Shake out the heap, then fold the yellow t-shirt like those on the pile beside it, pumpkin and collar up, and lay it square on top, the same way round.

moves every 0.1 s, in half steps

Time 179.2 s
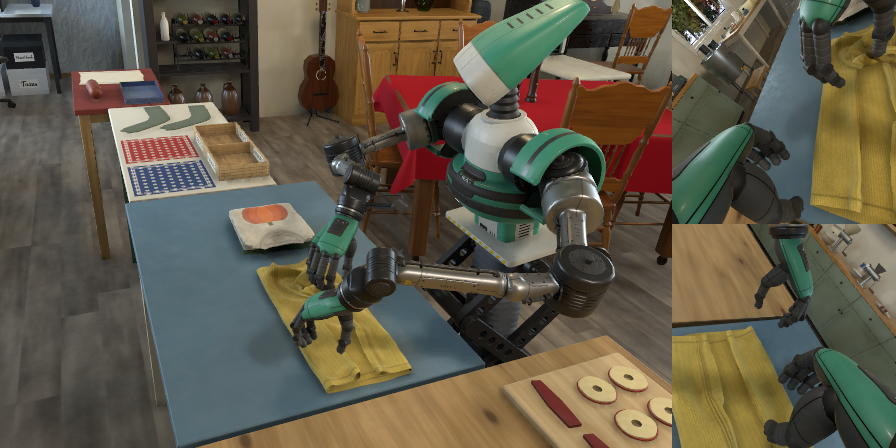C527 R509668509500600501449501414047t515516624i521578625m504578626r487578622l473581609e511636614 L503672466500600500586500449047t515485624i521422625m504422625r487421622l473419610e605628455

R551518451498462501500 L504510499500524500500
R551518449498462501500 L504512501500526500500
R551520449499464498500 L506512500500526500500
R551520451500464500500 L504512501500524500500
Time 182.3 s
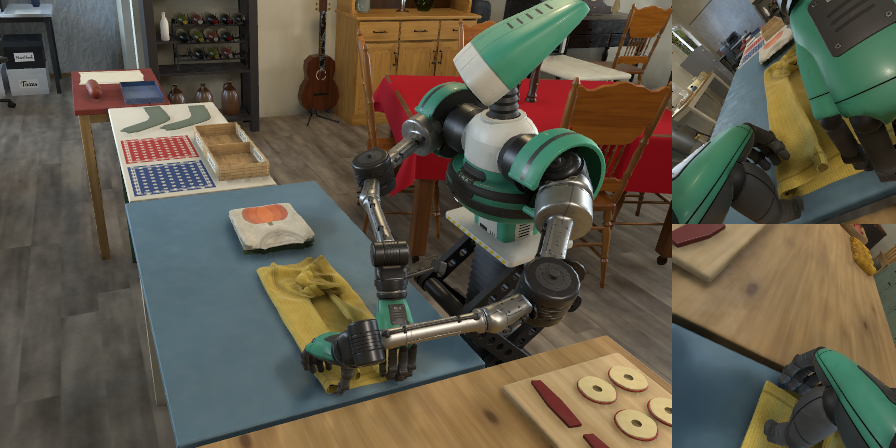C527 R540694479497599515521516404047t515516624i521578625m504578626r487578622l473581609e528633578 L507693465495599511547512413047t515485624i521422625m504422625r487421622l473419610e596637461

R500500500
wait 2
L500500500
R501500502 L500502500
R501502502
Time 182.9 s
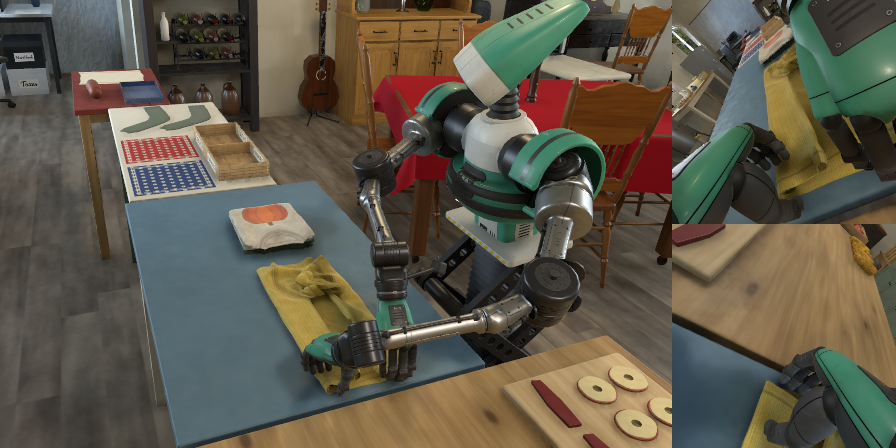C527 R540694479497599516521516404047t515516624i521578625m504578626r487578622l473581609e529633578 L507694465495599511547512413047t515485624i521422625m504422625r487421622l473419610e596637461

L501502502
R500502500 L501502502
R500502500
L500502500
R501504502
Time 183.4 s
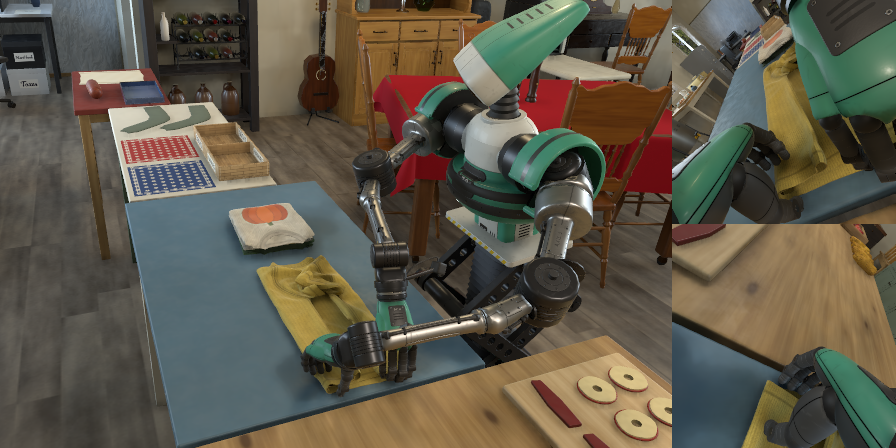C527 R540694479497599515521516403047t515516624i521578625m504578626r487578622l473581609e529633578 L507694465495599511547512413047t515485624i521422625m504422625r487421622l473419610e596637461

hold
hold
Rt500502500i500499500m500499500r500498500l500499500 Lt500498500i500501500m500501500r500502500
Rt500505500i500498500m500498500r500494500l500494500 L500502500502500501500t501496500i500502500r500506500l500506500
Rt500511498i500495499m500497499 Lt501490499i500505499m500502500
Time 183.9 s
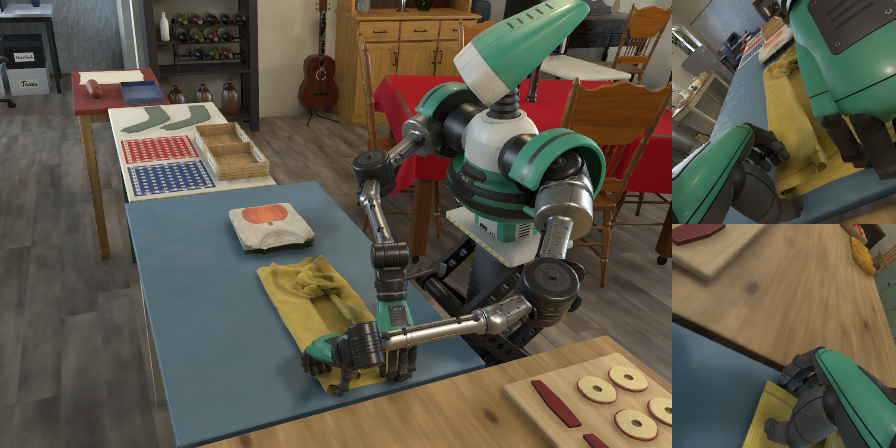C527 R540694479497599515521515403043t515519624i521577625m504576625r487575622l472577609e528633578 L507694465494599511547513413045t515483624i521424625m504422625r487425622l473423610e596638461

Rt501518497i500490499m500495499r500495500l500494500 L500504500502500501500t501484498i500508499m500504500r500504500
R498502501t501519496i500489499m500494499r500496500l500496500 Lt501483497i500509499m500505500r500503500l500503500
Rt501514497i500491499m500494499r500496500l500496500 L500500500502500501500t501484496i500509498m500506499r500504500l500504500
R500500500t501509498i500493499m500493499r500495500l500495500 L500500500t501488497i500509499m500507499r500505500l500505500
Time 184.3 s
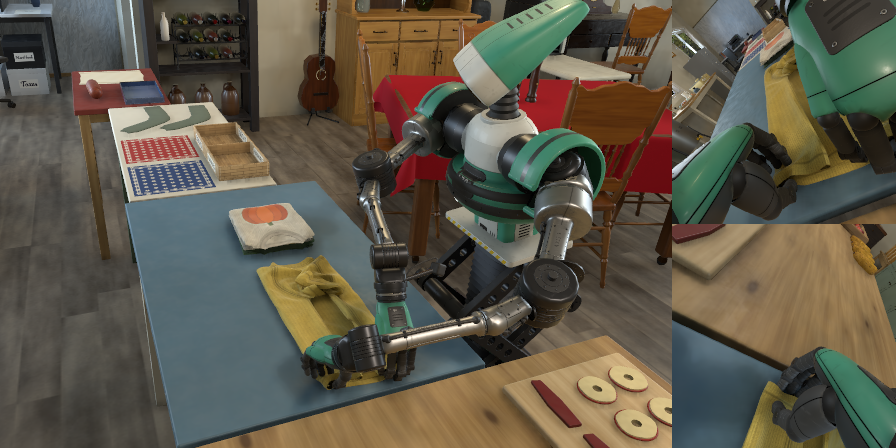C527 R540695479497599516521516403014t516539621i521565624m504570624r487569622l472572609e529634578 L507695465494599513547514413017t516463621i521435624m504428624r487430622l473428610e596638461

R501502502t500503500r500494500l500494500 L502502499502500501500m500506499r500505500l500505500
Rt500499501i500498500l500495500 L500504500502500501500i499505500m500505500r500505500l500505500
R500504500t499496502m500498501r500496500l500496500 L500504500502500501500t500497500m500504500r500505500l500505500
R500504500i500500501r500497500l500497500 L501504502i500504499m500504500r500504500l500504500
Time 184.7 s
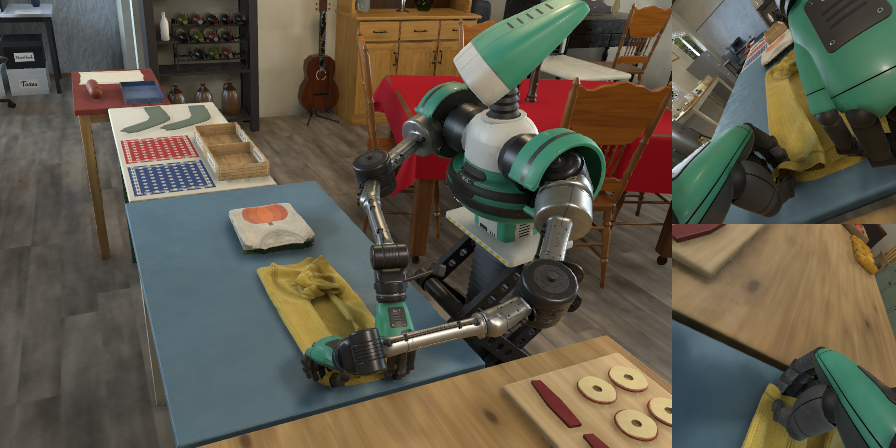C527 R540695479497599515521516403010t516539621i521562624m504565624r487564622l472566609e529634578 L507695465493599514547516413009t516460621i520438624m505433624r487435622l473433610e596639462

R501504502t500501500i500498500m500497500r500497500l500497500 L502504499502500501500t500496499i500505499m500504499r500503500l500503500
Ri500498500r500497500 Lt500495499i500505499m500504499r500503500l500503500
Rt501509497i500495499m500496499l500498500 L500504500502500501500t501493498i500506499m500504500
Rt501509497i500495499l500498500 L500504500t501492497m500504499r500502500
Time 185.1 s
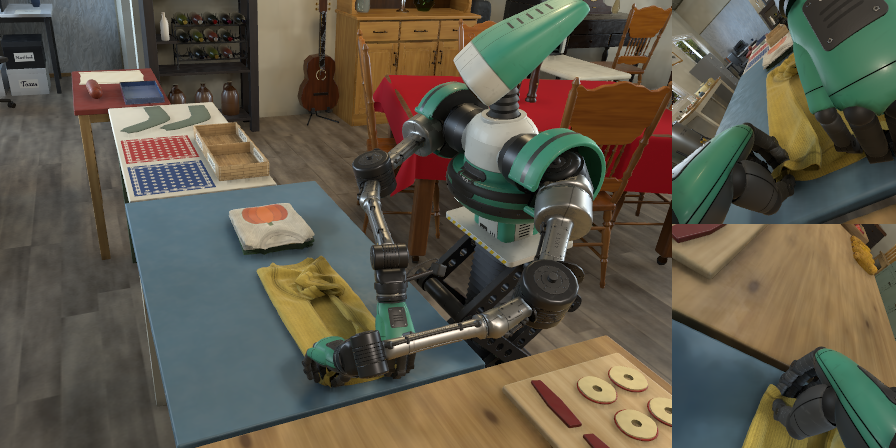C527 R540695479497599515521516403004t517542621i521559623m504562624r487560622l472562609e529634578 L507695466491598516547518413006t516459621i521440624m504436624r487439622l473437610e596639462

R498504501t501509497i500495499m501496499r500498500 Lt501491497i500507498m500505499r500502500l500502500
Ri500495499m501496500l500498500 L501504498502500501500r500502500
Rt500506498r500498500 Ll500502500
Rt500507498i499494499m500497500l500498500 Lt501491497i499508498r500502500
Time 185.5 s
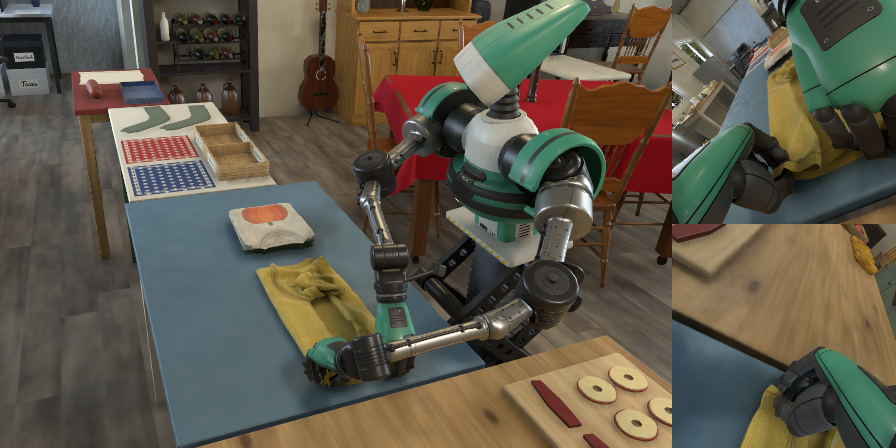C527 R540695479497599515521516403000t517544621i521558624m505559624r487558622l472560609e529634578 L507695465490598517547520414004t516458621i521440624m504438624r487442622l473440610e596639462

Rm500497499r500498500l500498500 L500504500500500500500m500504500l500501500
Rt500508497i499493498m500497499r500498500l500498500 L500506500502500501500l500501500
Rt501509497m500497499r500497500l500498500 Lt501490496i500509497m500504499r500501500l500502500
R498504501m500497499 L499504498m500504498r500501500
hold
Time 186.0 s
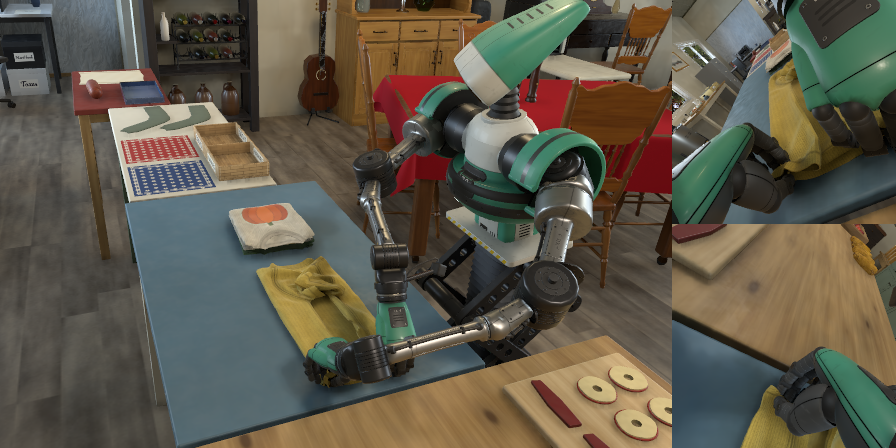C527 R540695479497599515521516403000t516544621i520558624m504557624r487555622l472558609e529634578 L507695466490598519546521414003t516458621i521441624m504440624r487443622l473442610e596640462

Rt501509496i500492497m500497499l500499500 Lm500504499r500501500
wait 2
R496492507m500497499 L497492505498500499500
R493476512498500501500 L495476512t501489496
R492460517496500499500 L492460519495498497500i499509497l500501500
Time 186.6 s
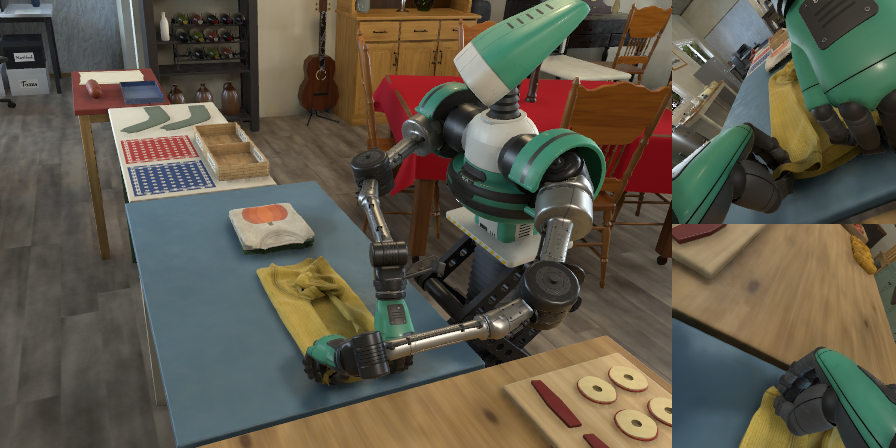C527 R539693480497599515521515403000t516544621i521558624m504557624r487555622l472557609e527633580 L506694466490598518547520414002t516458622i521441624m504441624r487444622l473442610e597639461

R493450522493500498500t501510497m500497499 L492450523495498497500m500503499
R493446527493500498500 L490446525495498497500i499510497r500501500
R489446528493498498500r500499500l500499500 L489446528497500497500
R487450530493498498500t501510496i500490497m500496499e466476538 L485448531495500497500m500503499
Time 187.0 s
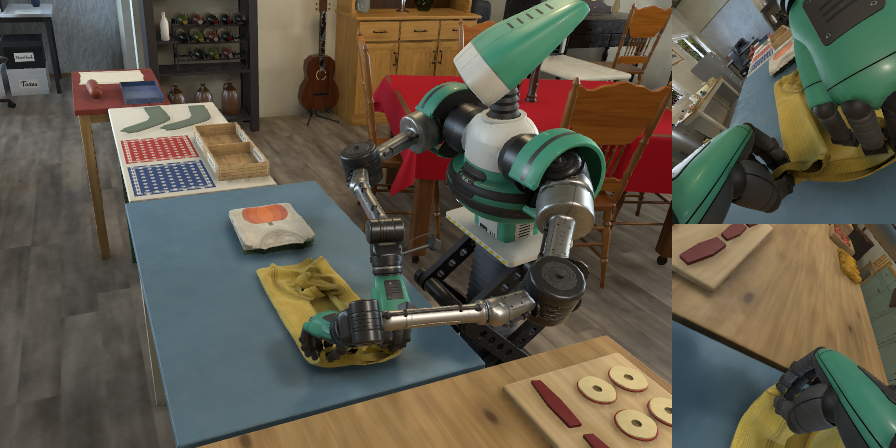C527 R537683485498599510521510403000t516545621i521559625m504557624r487555622l472557609e520631587 L504683471492599514548516414002t515458622i521442625m504441624r487445622l473443610e597636460

R486452535493500498500e466470542 L484452535495498497500t502488495r500501500l500501500
R485452537496500499500r500499500l500499500 L485454539
R483454539496500499500m500496498 L486454541498498499500i500510497m500503499
R484456541495500497500t501511495i499489496r500499500l500499500 L484456541495500497500
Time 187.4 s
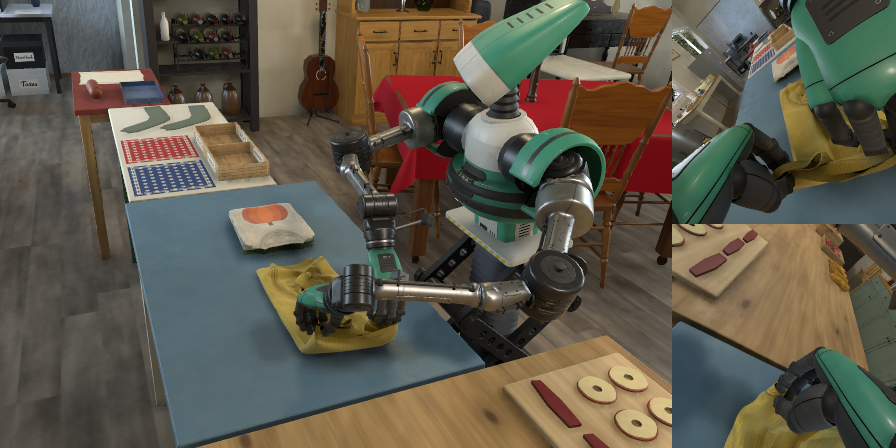C527 R535674491498600506522506403000t517545622i522559625m504556625r487554622l472555609e514626596 L502675478493599512549514414002t515458622i521442625m504441624r487446622l473444610e596633460

R483458544493500498500 L482460542495500497500m500504499
R481462546493498498500 L481462546497500497500t502487495
R481466546 L479464547497498497500r500501500l500501500e476484504
R481468546496500499500 L480468549496498499500i499510497e476482504
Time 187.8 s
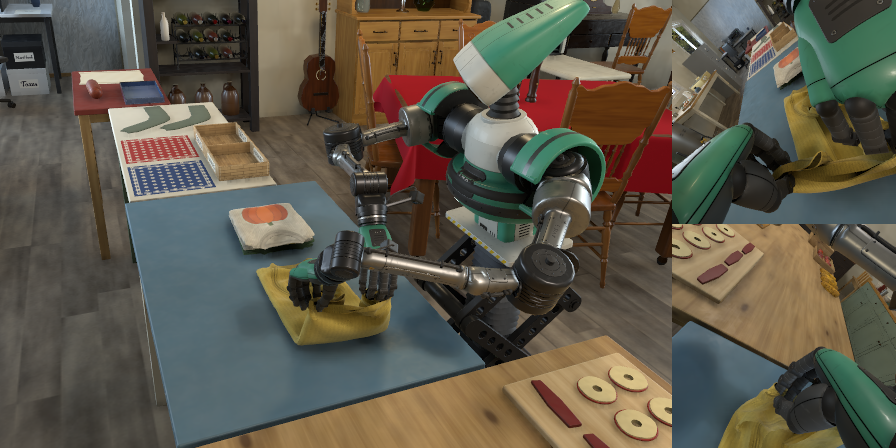C527 R531665502500600501522501402000t517545622i522558625m504556624r487553622l472555609e509625607 L497666488496600508550509414001t516459622i521442625m504442625r487446622l473444610e591630461

R483470544496500499500i498490497 L483470544496498499500t501486495
R485474539495500497500 L485474539i499511496
R490480532 L488480532498500499500m501504498r500501500l500501500
R492490519i500489496r500499500 L492488517t502485494
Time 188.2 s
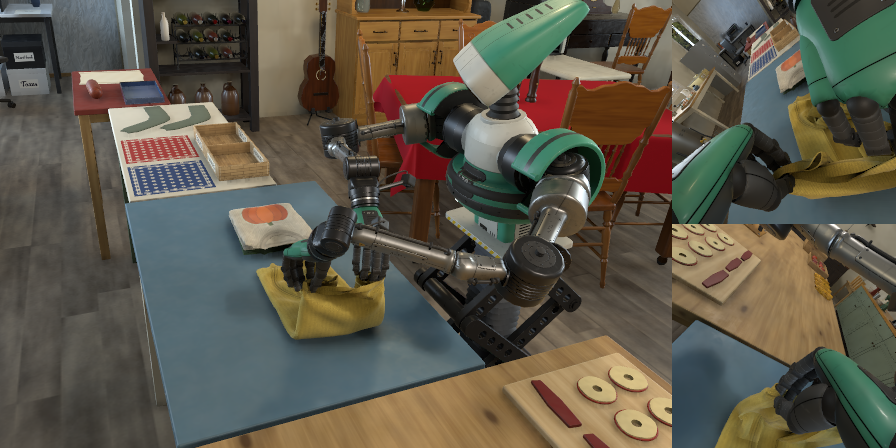C527 R528660510501600497522497402000t516544622i520558625m504556624r487553622l472555609e507624616 L494661496497600506551507414001t515459623i521442625m504442625r487447622l473445610e587628462

Rl500499500 Lm500505498
hold
hold
hold
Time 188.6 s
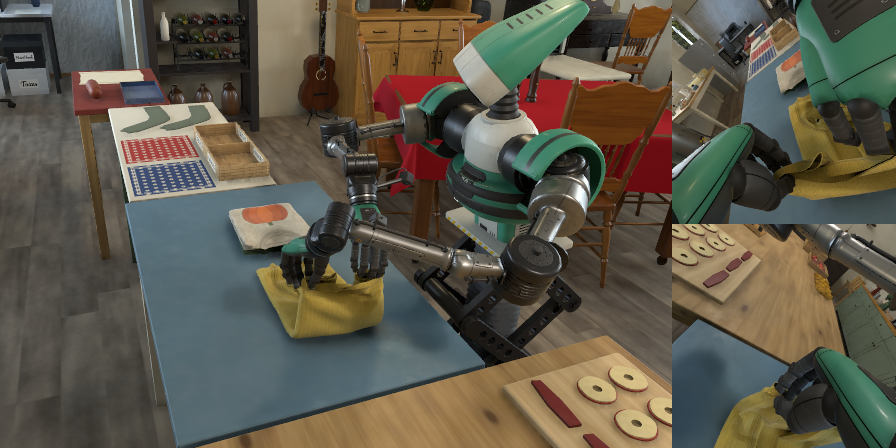C527 R527660510501600498522498402000t516544622i522558625m504556624r487552622l472554609e507624617 L493660496497600505551506414001t515459623i521442625m504443625r487448622l473446610e586627462

hold
R495494514498500501500 L496496516
R489490530496498499500e495494536 L489490530499500498500
R481486544494498500500 L483484544498498499500
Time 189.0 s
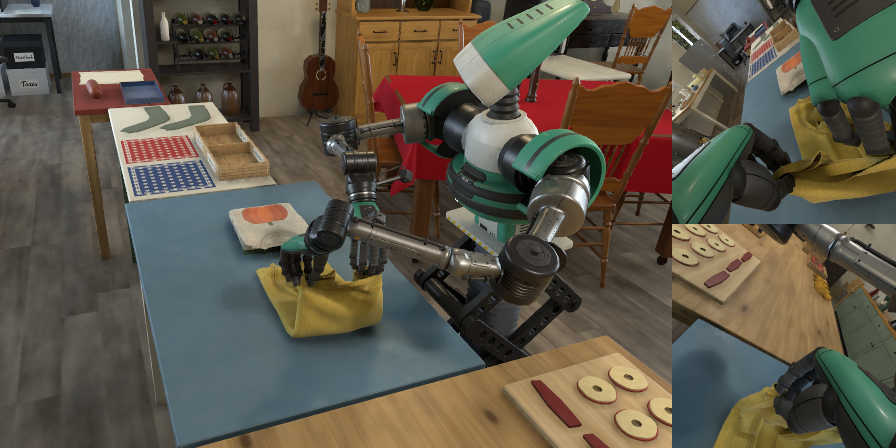C527 R526659513501600496522496403000t516544622i522558625m504556624r487552622l472554609e506624620 L493659499497600506551506414001t515459623i521442625m504443625r487448622l473446610e584627463

R477484554493500498500 L478482551495498497500
R478484557493500498500 L478484557
R476484560493498498500 L476484560495500497500
R476490560493498498500 L474488560496498499500
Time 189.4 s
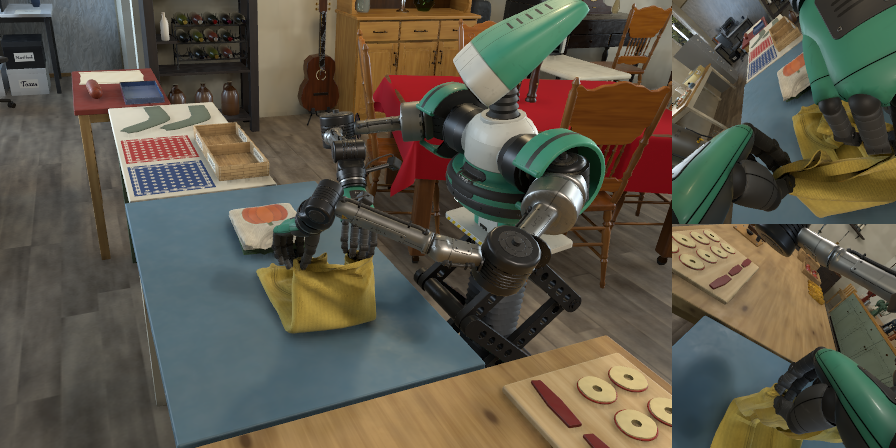C527 R521655524502600491523491403000t516544622i522558625m504556624r487552622l472554609e506625634 L488656510499600503552503414001t515459623i521442625m504443625r487448622l473446610e577626468

R474494560493500498500 L474492560496498499500
R475500562496500499500 L475496562495498497500e462486530
R475502562496500499500 L475500562e463486532
R474506560493500498500 L475504562496498499500
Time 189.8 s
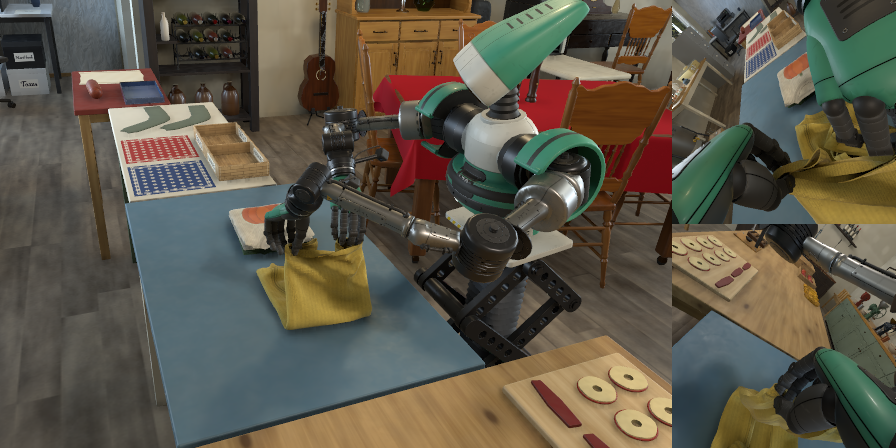C527 R516655536503599486523486404000t516544622i522558625m504556624r487552622l472554609e510626648 L482655523501600499553499415001t515459623i521443625m504443625r487448622l473446610e569623474

R474510560493500498500 L476510560495498497500
R474516560495498497500 L476514560495498497500
R474518558496498499500 L476516558496498499500
R476524558494500500500 L476522558496500499500
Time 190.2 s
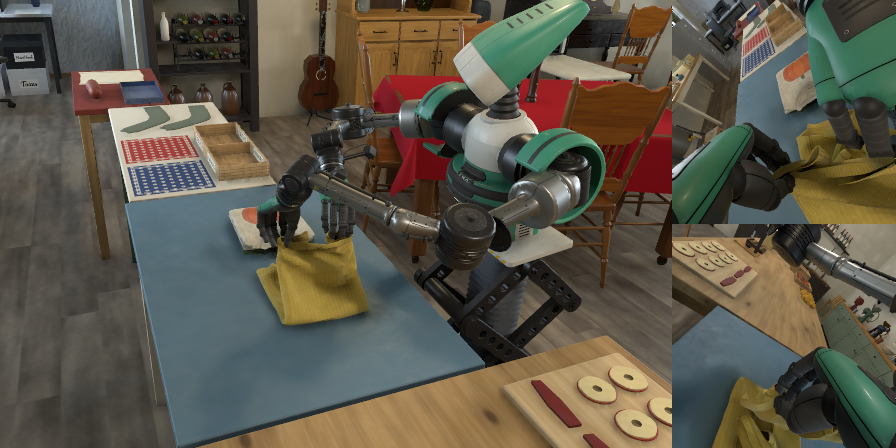C527 R512657547505598482524482405000t516545622i522558625m504556624r487552622l472554609e515627661 L478657533503600496554495416001t515459623i521443625m504443625r487448622l473446610e562623482

R477526556493500498500 L477524556495500497500
R477532556493500498500e531494548 L479530553495498497500
R476536552493500498500 L478534551496498499500
R480542549493500498500 L480542549495498497500
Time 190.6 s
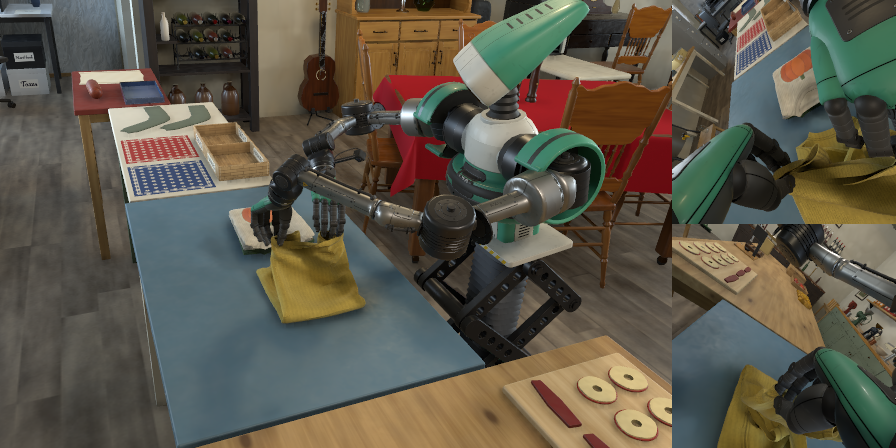C527 R506664559506597476523476406000t516545622i522558625m504556624r487552622l472554609e522627672 L473664546505600493554491417001t515459623i521443625m504443625r487448622l473446610e556624492

R481544546493498498500 L481542546495498497500
R483548544494498500500 L482546542495498497500e482502548
R485550539494500500500 L485550539496498499500e483502546
R488552532493500498500 L486550535494498500500e487502547
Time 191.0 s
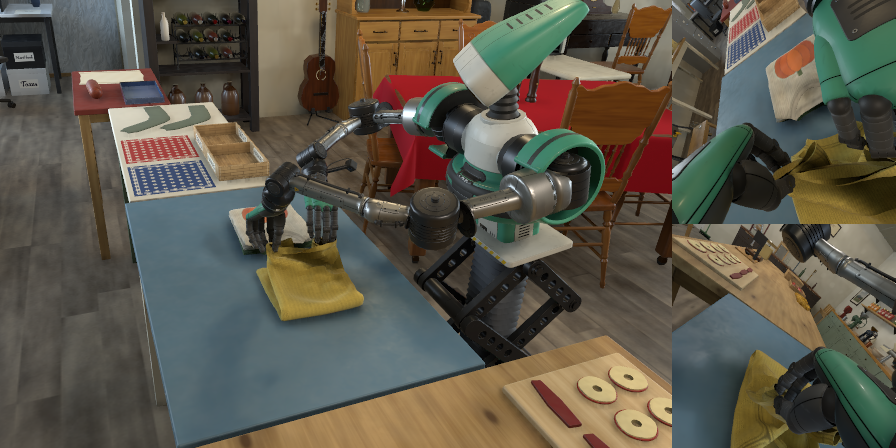C527 R503674568507596471524470407000t516545622i522558625m504556624r487552622l472554609e528628678 L469674554508599489555487418001t515459623i521443625m504443625r487448622l473446610e552624503

R487552528493500498500 L489550530493500498500e488500549
R492546525494500500500 L492544523i499511496
R492538519496500499500 L492536517498498499500
R494520510 L496520509
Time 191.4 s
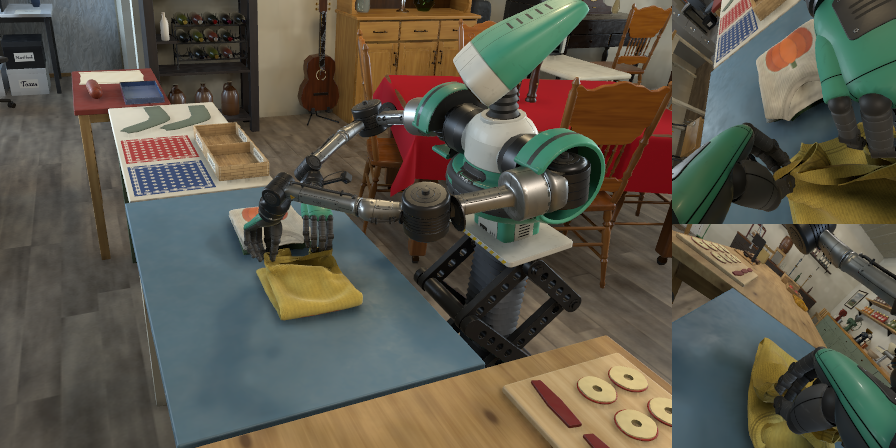C527 R501682573508594467523466409000t516545622i522558625m504556624r487552622l472554609e531630680 L467682559510599486555483418001t515459623i520443625m504443625r487448622l473446610e550625512

L499506504
hold
R502498499
hold
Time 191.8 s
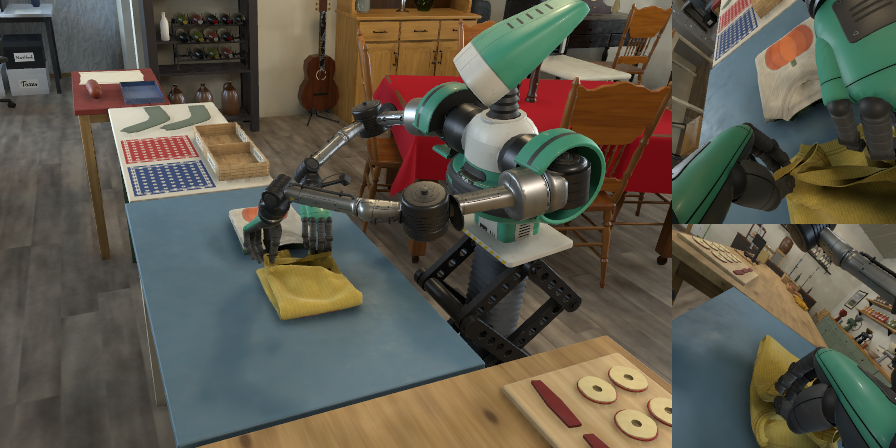C527 R500684573509594467523466409000t516545622i522558625m504556624r487552622l472554609e531630680 L467684560510599486556483419001t515459623i520443625m504443625r487448622l473446610e550626513

R500504506498500501500 L499504504498500501500
R497508511494500500500 L496508507498500499500
R496512516491500498500 L495512512495500497500
R496512516491500498500 L495512512495500497500
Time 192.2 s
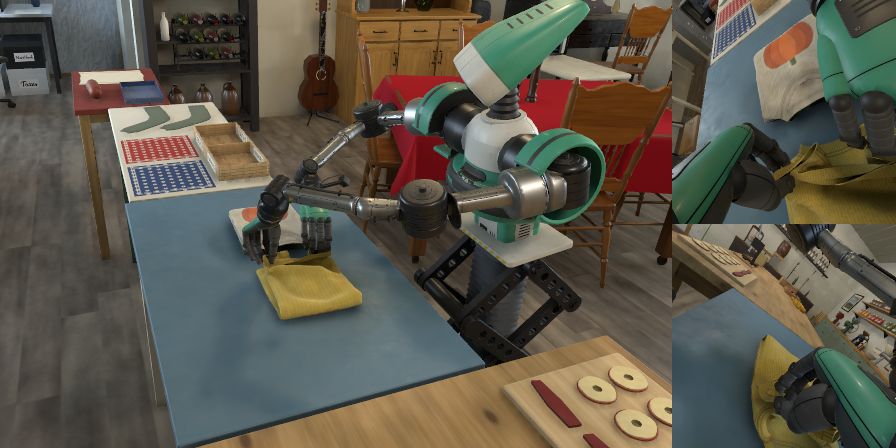C527 R500685575509593463523462410000t516545622i522558625m504556624r487552622l472554609e532630681 L466685561511598484556481419001t515459623i520443625m504443625r487448622l473446610e549626517

R496514516493500498500 L493512512495502497500
R496512516493500498500 L494512510
R497508511 L496508507498500499500
hold
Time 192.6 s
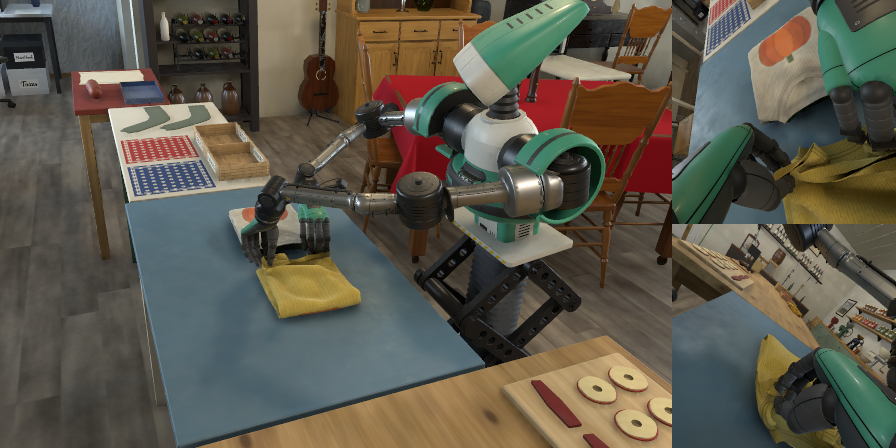C527 R499688578510591459523458412000t516545622i522558625m504556624r487552622l472554609e533631682 L465688562513598482555478419001t515459623i520443625m504443625r487448622l473446610e549625525

hold
hold
hold
Li500511496
Rt500507497i499492497m500498499r500502500l500502500 Lt502489496i500509497m501503499r500499500l500499500
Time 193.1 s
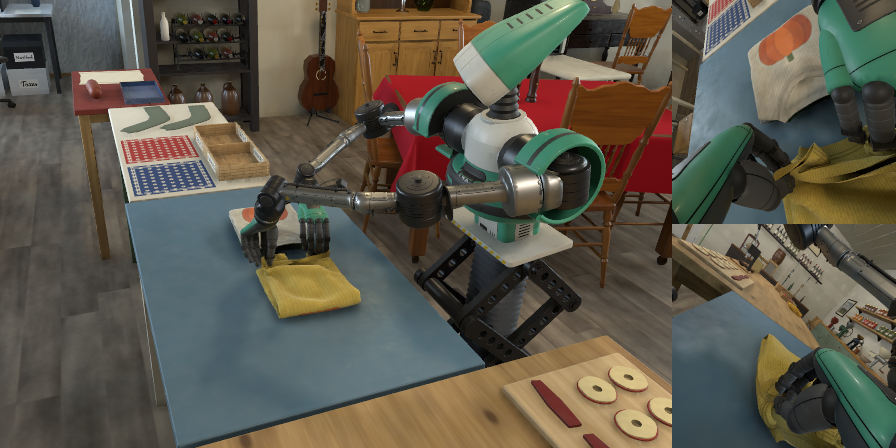C527 R499688578510591459523458412000t516545622i522558625m504556624r487552622l472554609e533631682 L465688563513597481555478419001t515459623i520443625m504443625r487448622l473446610e549625526

Rt500498501i499498499m500502500r500506500l500506500 Lt501498499i500502499m501499500r500495500l499495500
Rt499489503i499502500m500505501r500508499l500507500 Lt500507501i500497500m500496501r500491500l500495499
Rt499488503i500504500m500505501r500508500l500506500 Lt500508501i500496500r500492500l500494500
Rt499489502l500505500 Lt500509501i501496500m500497500l500494500
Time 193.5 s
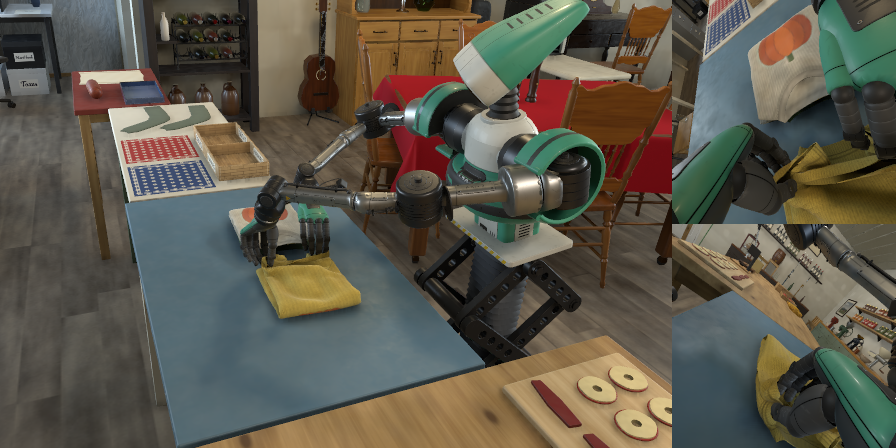C527 R499688578510591459523458412009t515536624i521559625m504560625r487560621l472561609e533631682 L465688563513597481555478419009t515464624i521440625m504440625r487440622l473440609e548625526

Rt500495500 Lt500504501
Rt500499500 Li500499500
Rt500499500i500501500m500501500r500501500l500502500 Lt500501500i500498500m500498500r500498500l500497500
Rt500498500i500503500m500503500r500503500l500503500 L501498502502500501500t500502500m500497500r500497500l500497500
R499500504504500501500t500499500i500501500m500502500r500502500l500502500 L499498504505500503500t500501500m500498500r500498500l500498500
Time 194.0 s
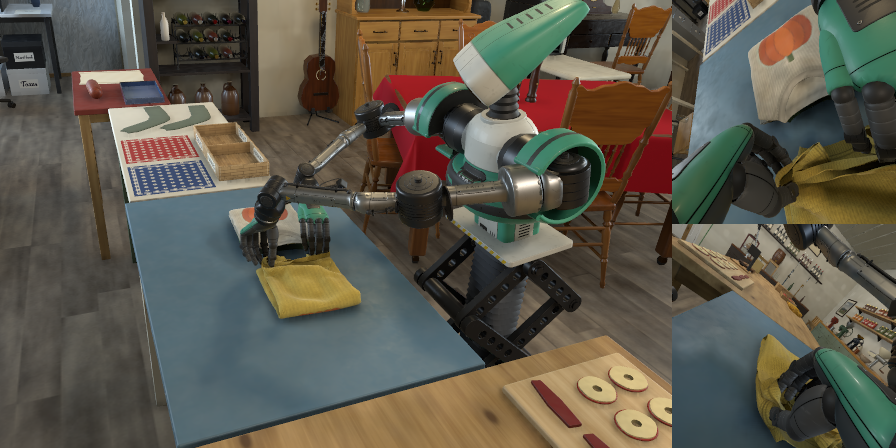C527 R499688578510591459523458412017t515531624i521563625m504562625r487563622l472565609e533631682 L465688563512598482555478419017t515469624i521437625m504437625r487437622l472434609e549625525

R497500505506500500500t500495500i500505500m500505500r500505500l500505500 L499500504505500505500t500504500i500496500m500496500r500495500l500496500
R497498505507500502500t500498500i500501500m500502500r500502500l500502500 L500500506507500504500t500502500i500498500m500498500r500498500l500499500
R498496507507500502500t500494500i500506500m500506500r500506500l500506500 L500498506507500504500t500506500i500495500m500495500r500495500l500495500
R498496509507500502500t500499500i500501500m500501500r500501500l500501500 L498496507507500504500t500502500i500499500m500499500r500499500l500499500
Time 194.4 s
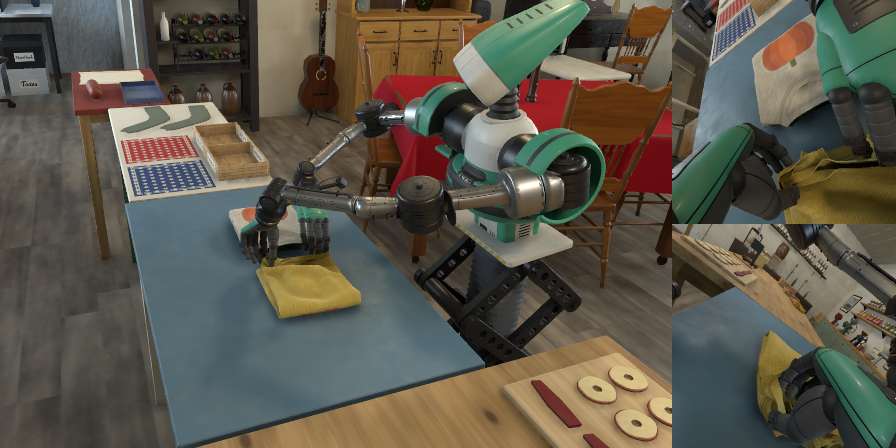C527 R498688579509592463523462411023t515528624i521566625m504566625r487566622l472568609e533630682 L464688564510599486555483419023t515472624i521434625m504434625r487433622l472432609e549627521

R496494509506500500500t500494500i500506500m500506500r500506500l500506500 L496494509505500505500t500506500i500494500m500494500r500494500l500494500
R497492511506500500500t500499500i500501500m500501500r500501500l500501500 L495492512505500505500t500501500i500499500m500499500r500499500l500499500
R495484512507500502500t500494500i500506500m500506500r500506500l500506500 L495484514507500504500t500506500i500494500m500494500r500494500l500494500
R497478511507500502500t500499500i500501500m500501500r500501500l500501500 L496478509507500504500t500501500i500499500m500499500r500499500l500499500
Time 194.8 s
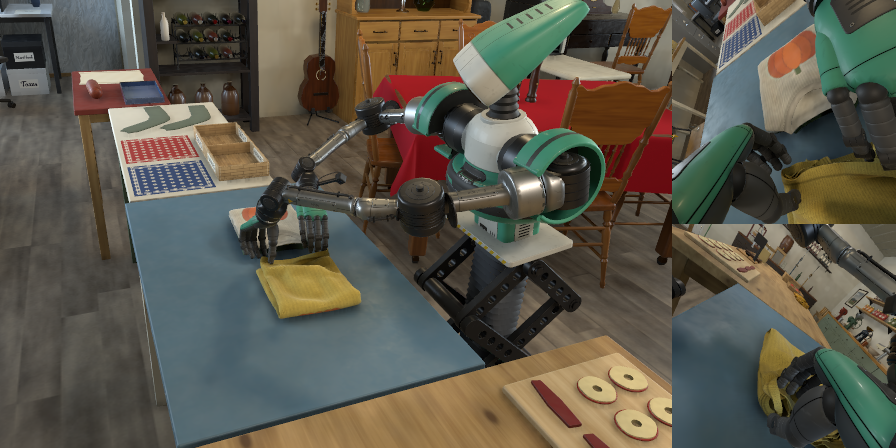C527 R497686582508594468523467409033t515523624i521571625m504571625r487571622l472573610e533628683 L463686567506599491556489418032t515477624i521429625m504429625r487429622l472427609e549627520

R498470507507500502500t500495500i500505500m500504500r500504500l500504500 L500470506507500504500t500505500i500495500m500495500r500495500l500495500e500488477
R499466502506500500500t500499500i500501500m500501500r500501500l500501500 L501466502507500504500t500501500i500499500m500499500r500499500l500499500e499482471
R501460498506500500500t500496500i500504500m500504500r500504500l500504500 L501462496507500504500t500504500i500496500m500496500r500497500l500496500e501482465
R504458493506500500500 L504460493507500504500m500498500
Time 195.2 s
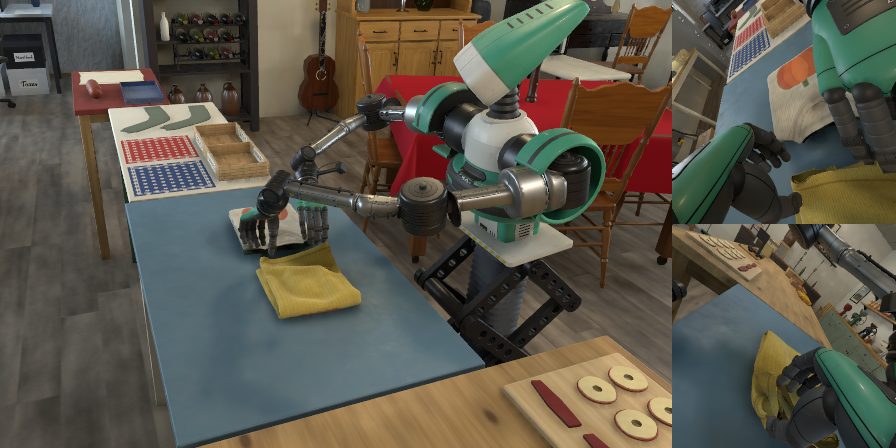C527 R497680583507596472523471407040t514520624i521574625m503574626r487575622l472577610e533625683 L463680567503600496556495417040t515480624i521426625m504425625r487425622l472423609e549624514

R505460488505500503500 L505460488505500505500
R505466486505500503500 L505466486505500505500
R504478491504500501500 L504478491505500503500
hold
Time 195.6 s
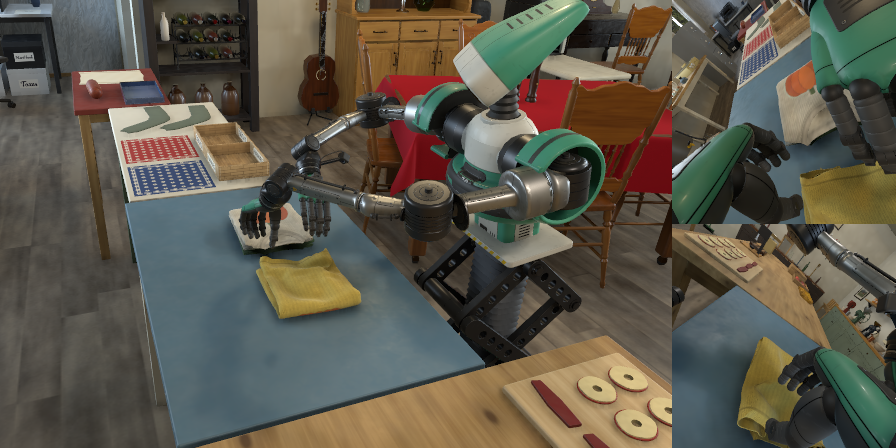C527 R498673581506597476524475406044t514518624i521577625m503577626r487577622l472579610e532624683 L464673565500600499556500417044t515483624i521423625m504424625r487424622l472421609e550623507

hold
R500500500
L502500499r500499500
R507498486502500501500 L507498486
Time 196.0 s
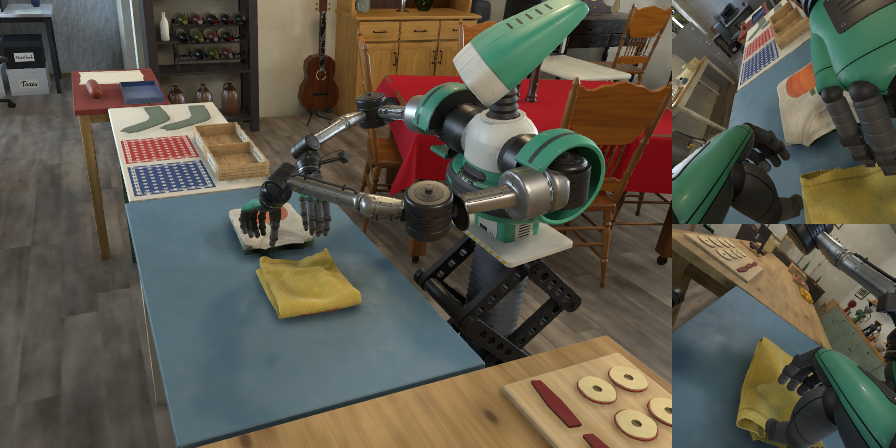C527 R498673581506597476524475406044t514518624i521577625m503577626r487577622l472579610e532624683 L464673565500600500556500417044t515483624i521423625m504424625r487424622l472421609e550623507

R514498465507500502500 L515498469502502501500t500501500m500499500l500499500
R521496445513498503500t501499500 L522498451
R527496431518498504500e457514453 L529498437505504503500i500499500m500499500r500499500
R532496423518498506500t500498500i500501500m501501500r500501500l500501500 L533498429505504503500t500501500m500499500
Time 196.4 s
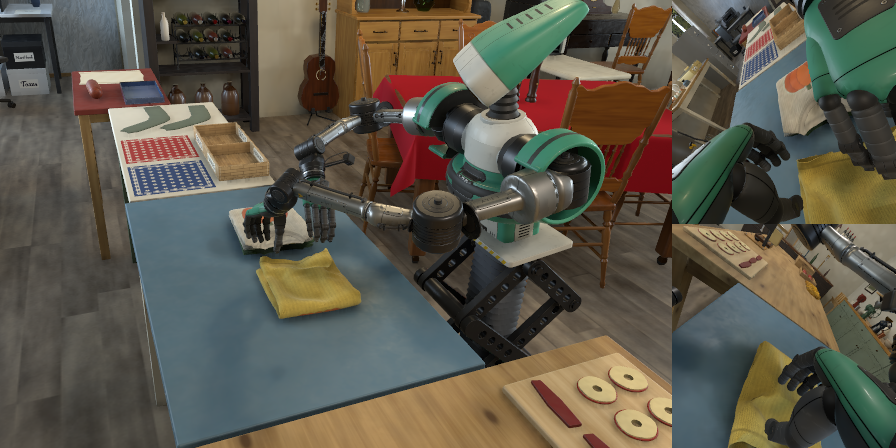C527 R501673571505599484525484405045t515517624i521577625m503577626r487577622l472579610e526627676 L468673557498600502555502416045t515483624i521423625m504423625r487423622l472420609e554625497

R533496419518498506500t500499500 L535498427505504503500e539508428
R535500419520498505500t500499500i500502500m500502500r500502500l500502500 L537500426504504501500t500501500i500499500m500499500r500499500l500499500e541508434
R533502419520500505500m500501500 L536504424506506500500e542510439
R533506419516500506500t500499500m500501500 L534508425506506500500t500501500m500499500r500499500l500499500
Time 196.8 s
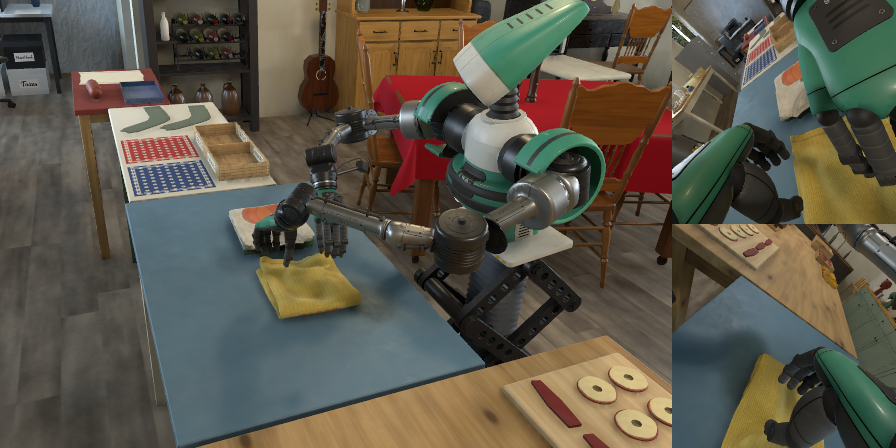C527 R508673555501600499526498404047t515516624i521578625m504578626r487579622l472581610e516630660 L475673542496600505552507415047t514484624i521422625m504422625r487422622l472419609e563627482

R533510421514498505500 L534514425507506502500
R532514423514498505500t500499500 L535516427507506502500t501501500i500499500m500499500r500499500l500499500
R530518426514498505500t500499500 L533518429507506502500
R526516435511498503500 L527516439505504503500
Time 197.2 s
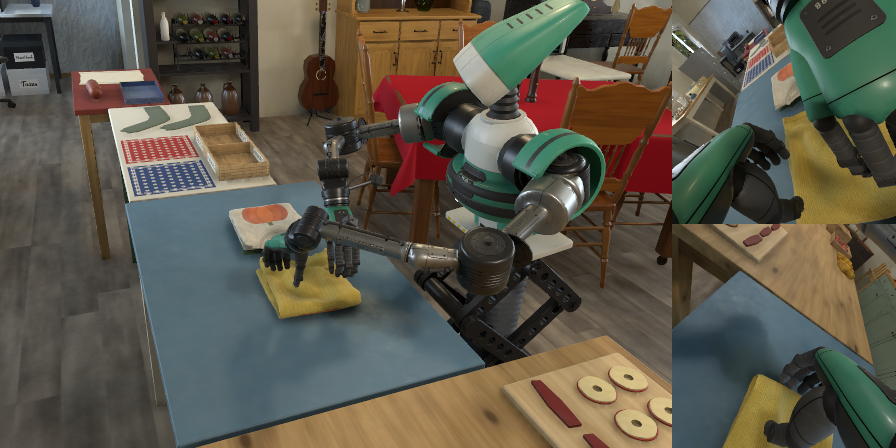C527 R514676540498600509527510404049t515515624i521579625m504579626r487579622l472581610e510633641 L482676527494599510548512413049t515485624i521421625m504421625r487421622l472419609e573631473

R521514447507498502500e490498437 L524516448t500501500
R514508467 L515508469502502501500
R505502486501500502500 L507502488
R500500500
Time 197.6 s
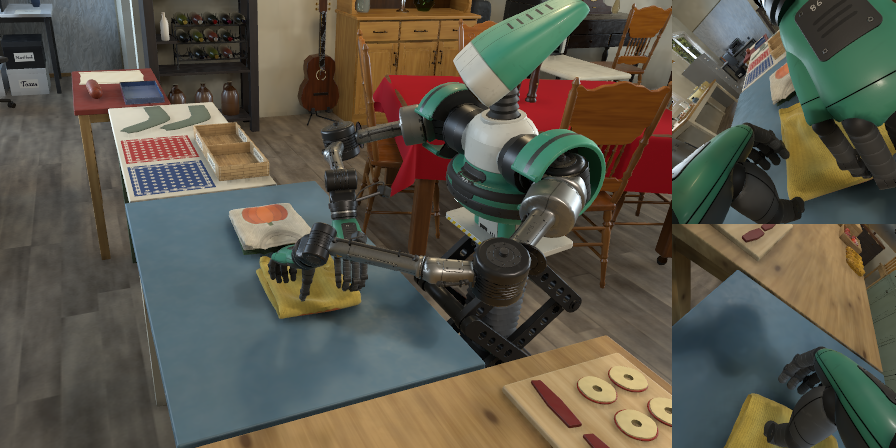C527 R517678532496599513528514405049t515515624i521579625m504579626r487579622l472581610e508632632 L485678519493599513547514413049t515486624i521421625m504421625r487421622l472418609e578633469

L501500502499500498500
hold
Lt500499500m500501500
R502504499 L498504501l500501500
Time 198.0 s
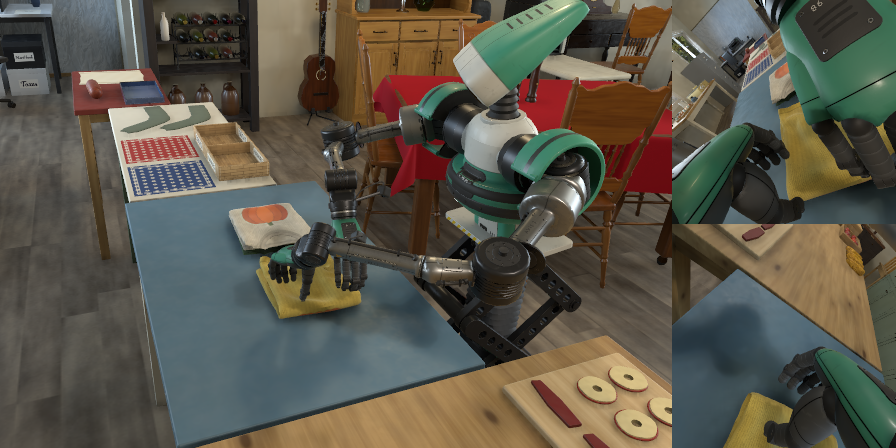C527 R517678532496599513528514405049t515515624i521579625m504579626r487579622l472581610e508632632 L485678520494599512547514413049t515486624i521421625m504421625r487421622l472418609e577633470

R502514499502500499500t500501500i500499500m500498500r500498500 L498514501i500501500r500501500l500500499
R499524498504498501500t500504500l500498500 L496524501502500501500t500497500r500502500l500502500e501506504
R499530496504498501500t500501500m500499500l500500499 L496530499505500503500t500499500r500501500l500501500
R501532496504498501500t500502500m500499500r500498500l500497500 L496532499t500499500r500503500l500503500
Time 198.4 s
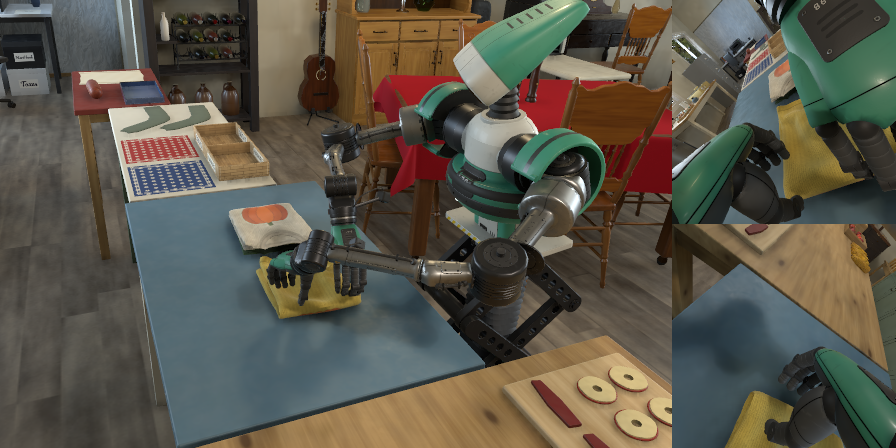C527 R517682532496599515529516405046t515517624i521578625m504577626r487577622l472580609e509634631 L485682520493599514547516413047t515484624i521422625m504422625r487422622l472420609e577634470

R502536499504498501500t501508499i499495500m500497499 L496536501502500501500t500493499i499504500m500503500
R500534500t500502500i500497500m500498500 L497534503502498501500t500498500i500503500
R501532502502500501500t500505500i500497500m500498500 L497534505502500501500t500495500i500503500m500502500
R501528502502500501500t499497500i500501500m499500500 L499528502502500501500t500502500i500501500m500501500
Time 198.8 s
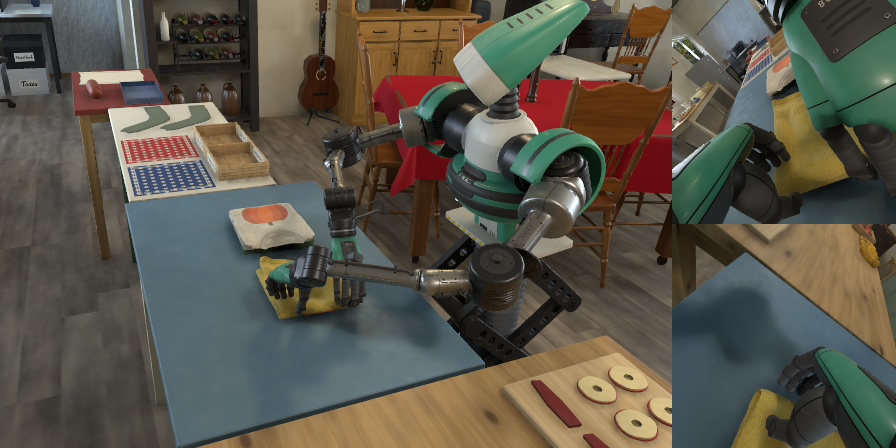C527 R517689532495598518529518406039t515521624i521574625m504575625r487576622l472578610e509636629 L484689520492598516547518413040t515480624i521425625m504424625r487424622l473422609e577638472

R501524502 L501524502
R500516500t500497500i500501500 L501514502
hold
Rm501500500
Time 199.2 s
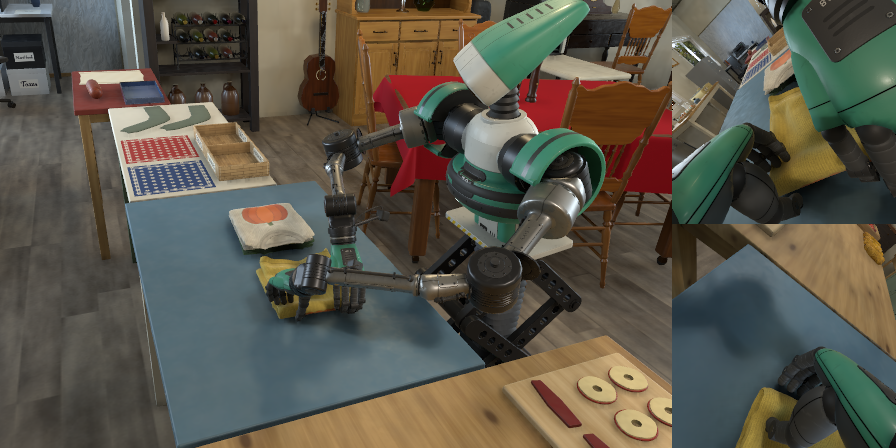C527 R517693532494598518529519406042t515519624i521575625m504575625r487576622l472578610e510638629 L484693521492598516547518414041t515482624i521426625m504425625r487424622l473422609e577640473

L500500500
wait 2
R501502502 L500502500
hold
R501502502 L501502502
